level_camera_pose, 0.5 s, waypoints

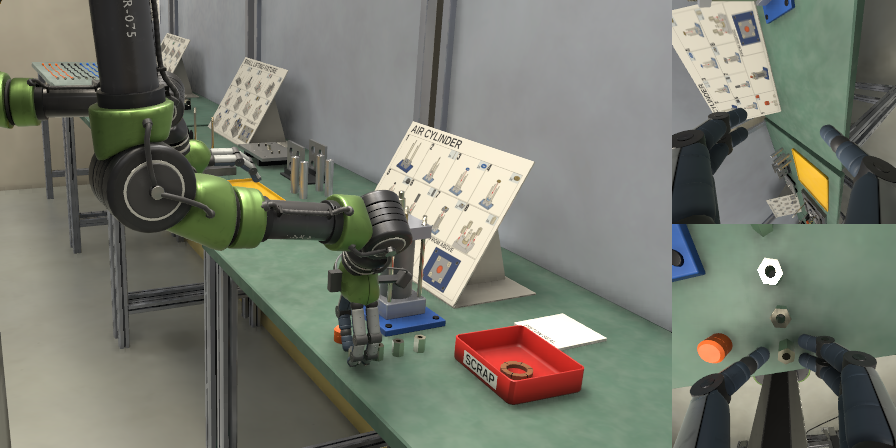R 49 547 1106, 0 100 0, 35 0 -94, 31, tips 0 -25 146, 12 24 147, -12 23 146. L -170 382 1393, 67 56 48, -64 77 0, 80, tips 0 49 145, 12 -48 147, -12 -48 147. Base. Camera 569, 1 30 95, 100 -4 0
R512637526500600500535500406031t500500500i500500500m500500500 L457595598567556548436577500080t500500500i500500500m500500500 B500500500

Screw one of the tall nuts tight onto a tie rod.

R512637527500600500535500406013t500510500i500491500m500491500 L457595598567556548436576501080
